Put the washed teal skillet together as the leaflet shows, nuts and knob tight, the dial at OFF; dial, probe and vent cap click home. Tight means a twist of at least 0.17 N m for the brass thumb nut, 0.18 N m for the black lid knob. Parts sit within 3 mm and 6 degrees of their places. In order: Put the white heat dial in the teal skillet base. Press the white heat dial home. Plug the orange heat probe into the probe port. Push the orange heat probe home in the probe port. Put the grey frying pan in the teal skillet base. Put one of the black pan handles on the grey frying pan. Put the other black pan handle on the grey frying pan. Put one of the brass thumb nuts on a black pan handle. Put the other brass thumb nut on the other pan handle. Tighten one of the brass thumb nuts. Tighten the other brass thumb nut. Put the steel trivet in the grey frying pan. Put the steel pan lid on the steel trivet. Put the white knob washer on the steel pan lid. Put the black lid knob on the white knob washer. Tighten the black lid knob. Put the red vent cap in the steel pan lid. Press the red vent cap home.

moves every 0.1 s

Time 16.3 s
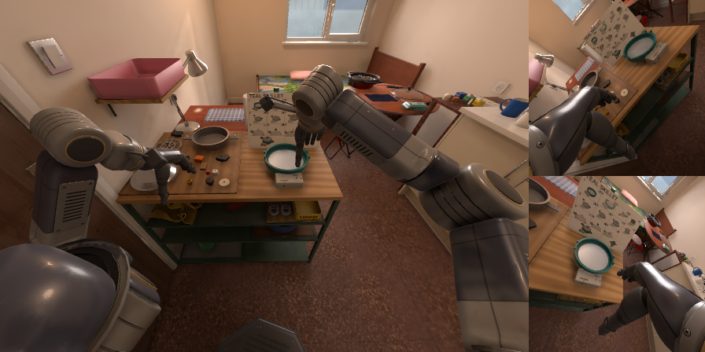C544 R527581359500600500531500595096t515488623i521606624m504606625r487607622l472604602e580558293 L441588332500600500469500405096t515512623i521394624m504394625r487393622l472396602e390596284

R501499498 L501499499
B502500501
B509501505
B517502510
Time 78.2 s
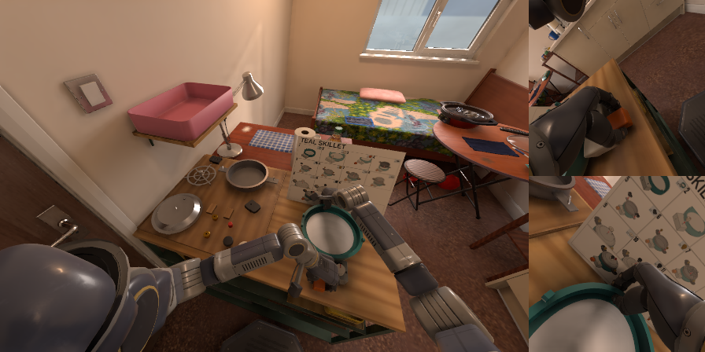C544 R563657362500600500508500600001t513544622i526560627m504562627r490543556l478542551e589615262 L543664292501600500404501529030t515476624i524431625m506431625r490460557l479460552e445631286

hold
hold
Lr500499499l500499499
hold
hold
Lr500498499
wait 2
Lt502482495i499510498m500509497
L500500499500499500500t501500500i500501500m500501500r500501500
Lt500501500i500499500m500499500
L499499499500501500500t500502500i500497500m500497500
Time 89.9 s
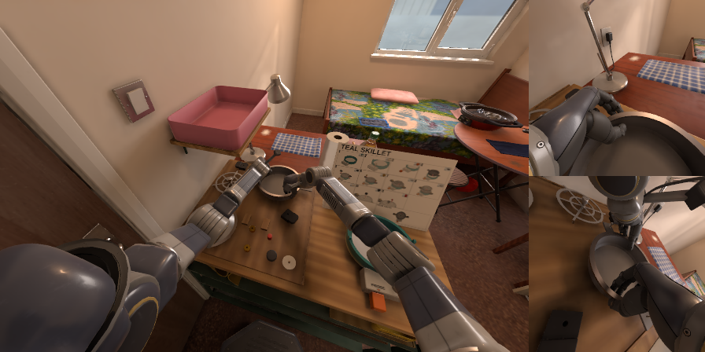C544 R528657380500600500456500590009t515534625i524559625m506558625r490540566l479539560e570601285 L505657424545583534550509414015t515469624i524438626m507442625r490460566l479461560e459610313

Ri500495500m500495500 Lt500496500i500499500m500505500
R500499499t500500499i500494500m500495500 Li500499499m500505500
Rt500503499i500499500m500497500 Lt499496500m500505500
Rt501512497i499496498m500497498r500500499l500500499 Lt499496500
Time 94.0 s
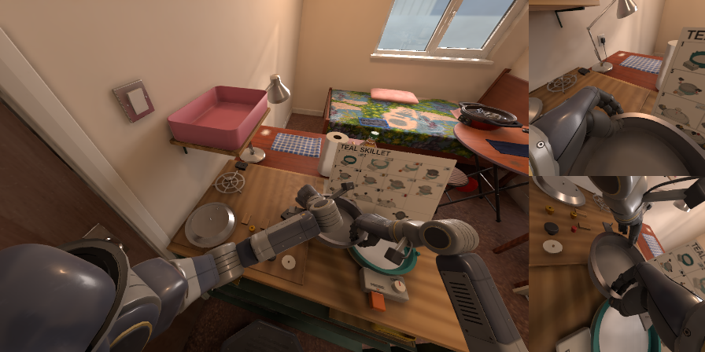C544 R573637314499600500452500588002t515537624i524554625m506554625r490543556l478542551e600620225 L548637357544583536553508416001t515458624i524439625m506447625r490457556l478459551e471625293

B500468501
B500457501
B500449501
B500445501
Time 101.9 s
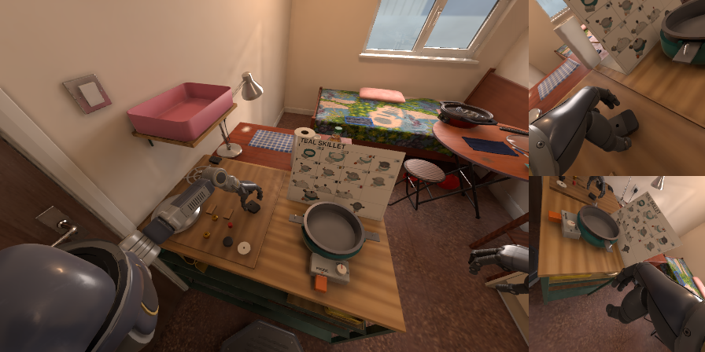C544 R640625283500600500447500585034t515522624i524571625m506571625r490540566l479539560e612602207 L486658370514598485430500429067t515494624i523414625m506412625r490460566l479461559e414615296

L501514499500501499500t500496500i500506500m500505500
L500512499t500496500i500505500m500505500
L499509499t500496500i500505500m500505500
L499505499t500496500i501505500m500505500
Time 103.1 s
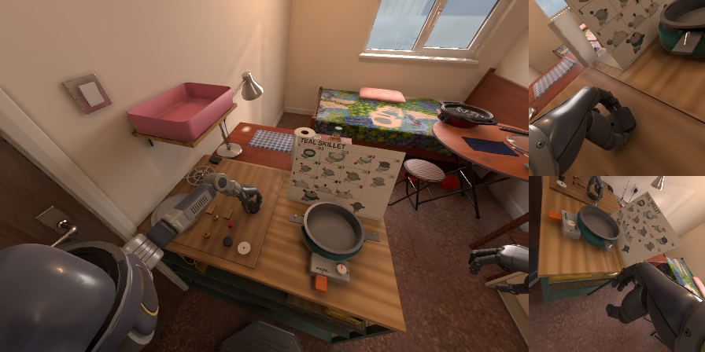C544 R640625283500600500447500585034t515522624i524571625m506571625r490540566l479539560e612602207 L486664369515598485429500430044t515486624i524426625m506427625r490460565l479461559e416617295

L499498499t503465491i498516496m500512495l501500497
L499489499t502468492m500514496r500500497
L499478500t502468492i498518496m500516495r500500497l501499497
L500469499r500500497
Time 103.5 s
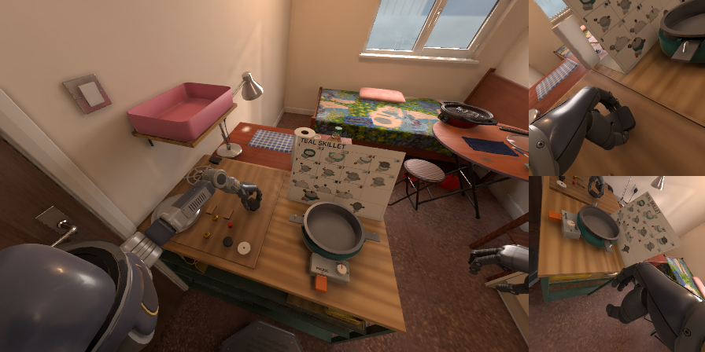C544 R640625283500600500447500585034t515522624i524571625m506571625r490540566l479539560e612602207 L486657369515598485429500430042t515484624i524427625m506427625r490460562l479461555e415616296

L503464498500499500500r500500497l500500498e493487510
L511462495500498500500t503467491r500499497l500500498e495486512
L520465491500497500500e500489513
L532474486500496500500
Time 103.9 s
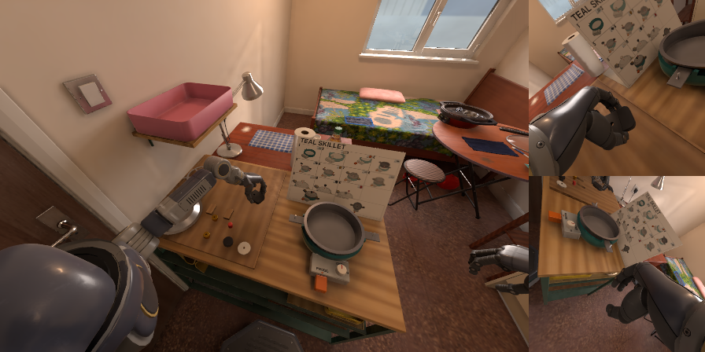C544 R640625283500600500447500585034t515522624i524571625m506571625r490540566l479539560e613602207 L493642367515598486432501427042t515484624i524427625m507427625r490459558l479460553e414611300

L541483483500494500500r500499498l500499498
L547490481500493500500
L549495480500493500500e524500515
L550497479500493500500r499499499l500499499e527499516
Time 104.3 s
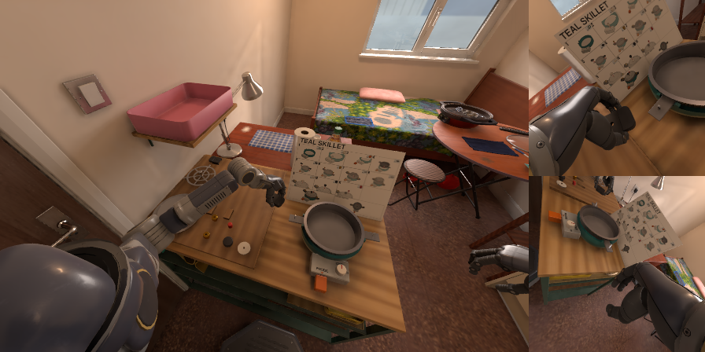C544 R640625283500600500447500585034t515522624i524571625m506571625r490540566l479539560e612602207 L514639358516598488439500421042t515484624i524427625m507427625r490459557l479459551e422611306

L549496479500493499500e531499516
L549496480500493499500e535499516
L549496480500493500500e538497516
L549496480500493500500e542495515
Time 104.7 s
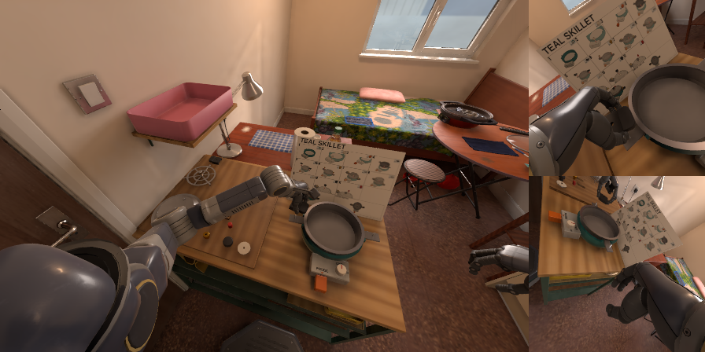C544 R640625283500600500447500585034t515522624i524571625m506571625r490540566l479539560e612602207 L535637350517598489448500415042t515484624i524427625m507427625r490458556l478459551e437610313

L549495480500493499500e544493513
L549495480500493499500e546491510
L548496480500492500500e548489507
L548496479500492500500e550488503
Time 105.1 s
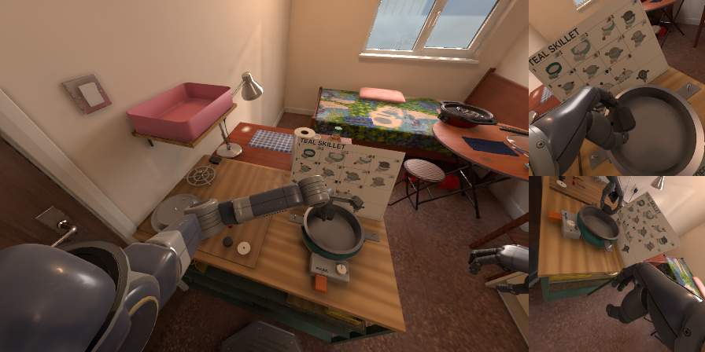C544 R639625283500600500447500585034t515522624i524571625m506571625r490540566l479539560e612602207 L557636341518598491458500409042t515484624i524427625m507427625r490458556l478459551e457606317

L549496479501493500500e551487499
L549496480501493499500e552485495
L548496480500493499500e551484491
L544500481500494500500e548484487
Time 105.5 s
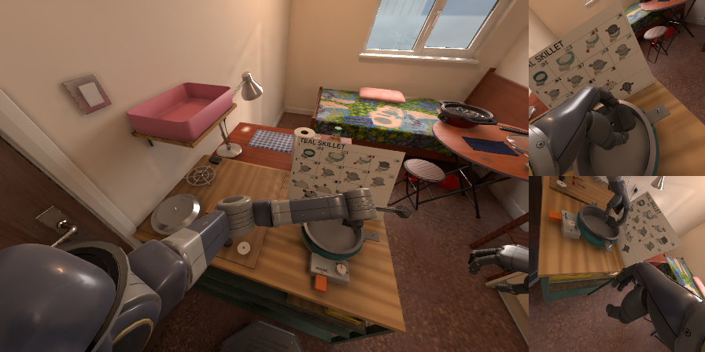C544 R639625283500600500447500585034t515522624i524571625m506571625r490540566l479539560e612602207 L579635332519598493467500405042t515484624i524427625m507427625r490458556l478459551e479600315

L538505484500495500500
L523511490501497499500
L508515495501498499500
L499511499
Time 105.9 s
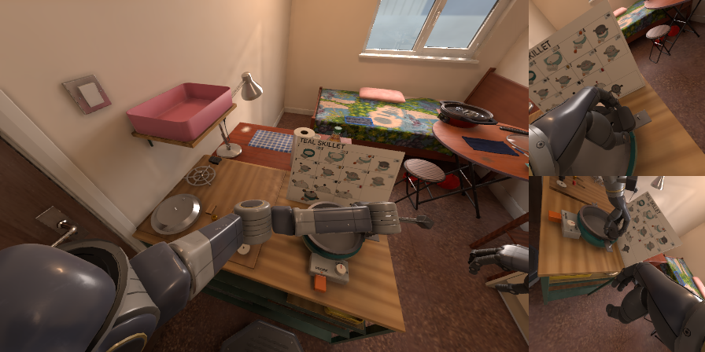C544 R639625283500600500447500585034t515522624i524571625m506571625r490540566l479539560e612602208 L587640329520598495472501404042t515484624i524427625m507427625r490458556l478459551e490598310

hold
hold
hold
hold
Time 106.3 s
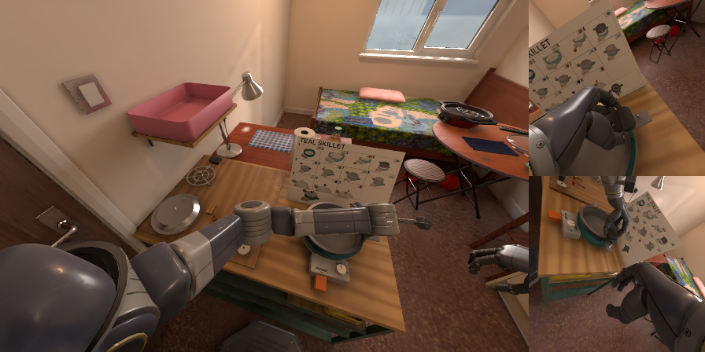C544 R639625283500600500447500585034t515522624i524571625m506571625r490540566l479539560e612602207 L587640329520598495472501404042t515484624i524427625m507427625r490458556l478459551e490598309

hold
L499499499t504467491m499515495r500499499
L499499498
hold
L499499499
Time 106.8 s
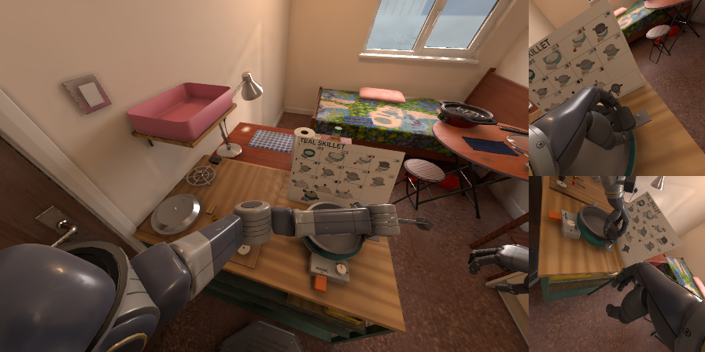C544 R639625283500600500447500585034t515522624i524571625m506571625r490540566l479539560e612602207 L587640329520598495472501404042t515484624i524427625m506427625r490457556l478459551e490598309

hold
hold
L507499498499500498500
L516499496498501497500
L523499494498501496500
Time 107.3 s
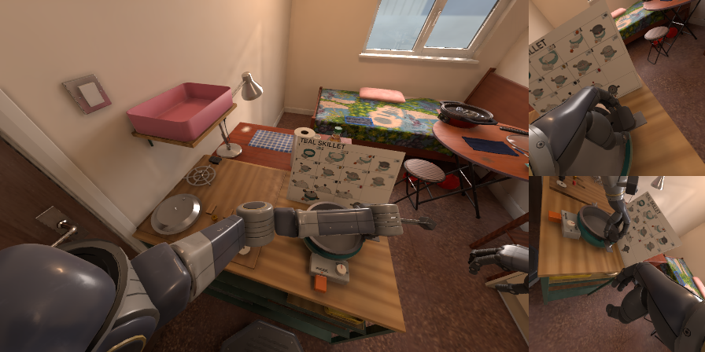C544 R639625283500600500447500585034t515522624i524571625m506571625r490540566l479539560e612602207 L590640328522597494471500404042t515484624i524427625m506427625r490457556l478459551e493598308

L527499493499500494500
L520503494499500495500
L510507497
L503505499
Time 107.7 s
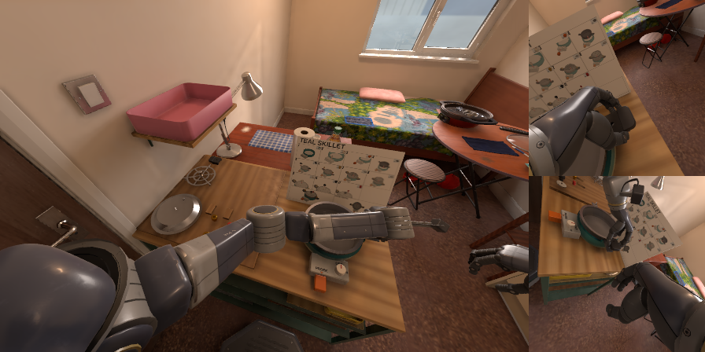C544 R639625283500600500447500585034t515522624i524571625m506571625r490540566l479539560e612602208 L600642326527596491471499404042t515484624i524427625m506427625r490457556l478459551e498596304

L500501499500500499500
hold
hold
hold
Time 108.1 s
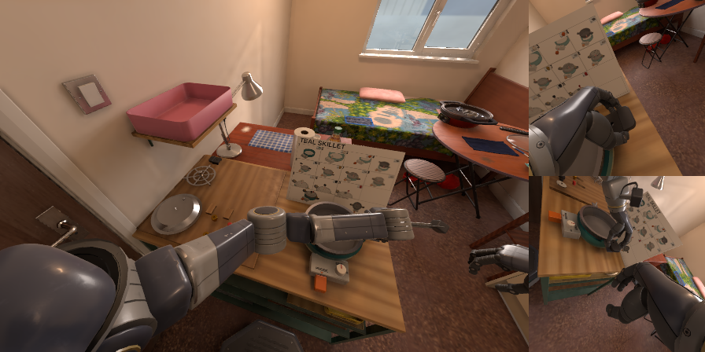C544 R639625283500600500447500585034t515522624i524571625m506571625r490540566l479539560e612602207 L601643326528596491471499404042t515484624i524427625m506427625r490457556l478459551e499596303

L498501500500500503500
L499502500499499506500
L499502499499499505500
L499503499
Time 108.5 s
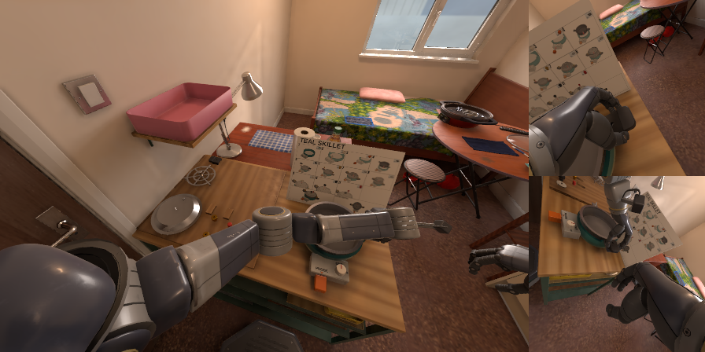C544 R639625283500600500447500585034t515522624i524571625m506571625r490540566l479539560e612602207 L600644326522597490472497404042t515484624i524427625m506427625r490457556l478459551e501594301

L498504500500500501500
L498505500
L499505499
L499505499
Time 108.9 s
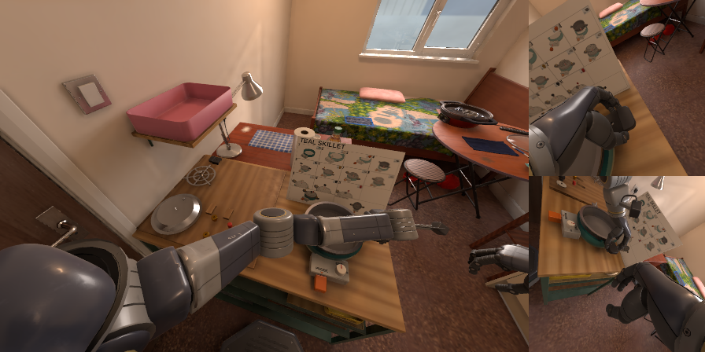C544 R639625283500600500447500585034t515522624i524571625m506571625r490540566l479539560e612602207 L601647326521597490472496404042t515484624i524427625m506427625r490457556l478459551e502594300

L498504499
L498504499
L499505499500500500500
L499505499t502468491i499517496
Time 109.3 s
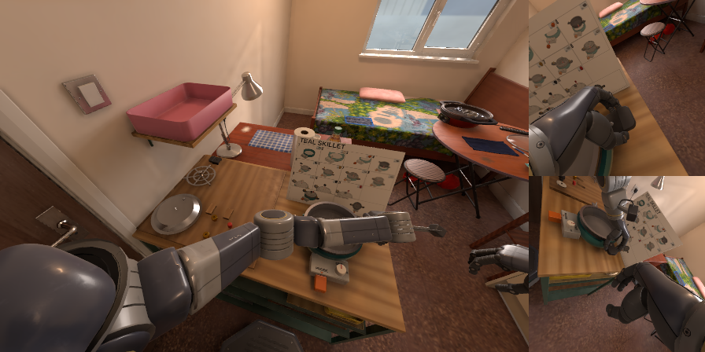C544 R639625283500600500447500585034t515522624i524571625m506571625r490540566l479539560e612602207 L601649326521597490472496404042t515484624i524427625m506427625r490457556l478459551e502595300

L498504499
hold
hold
Lt502472493i498514497m499513496
L499500500500499500500t501488499i499506499m500506499
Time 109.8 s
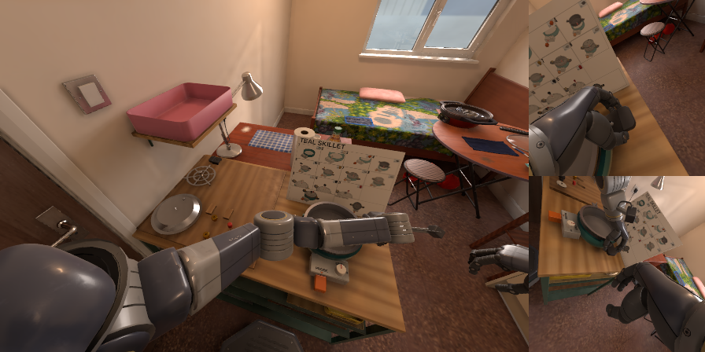C544 R639625283500600500447500585034t515522624i524571625m506571625r490540566l479539560e612602208 L600650326521597490472496404042t515484624i525427625m506427625r490457556l478459551e502595299

Lt500501500i500499500m500499500
L498498499500500500500t500502500i500498500m500498500
L498490499t500502500i500496500m500497500e500494504
L497480500t500503500i500496500m500496500
